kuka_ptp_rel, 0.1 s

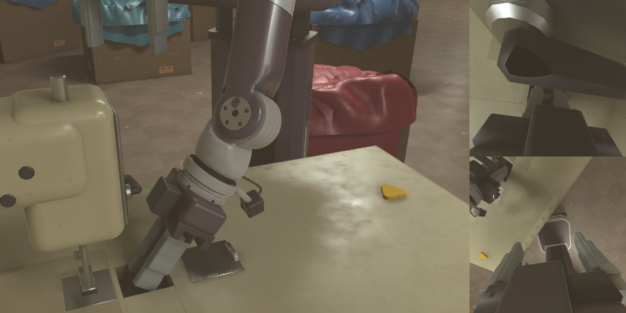R joints -29 25 23 94 0 38 29, 414 8 998, 0 0 -100, 0 -100 0, 94. L joints 5 63 49 39 82 27 -126, 588 132 765, 41 -42 -81, -72 -70 0, 19. Torso joints 767. Camera 1006 431 1158, -83 -36 -43, -40 92 0

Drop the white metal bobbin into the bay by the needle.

L: PTP_REL {A1 -0.02, A2 0.13, A3 -0.22, A4 0.06, A5 -0.17, A6 0.02, A7 0.20}
L: GRIP(29.5)
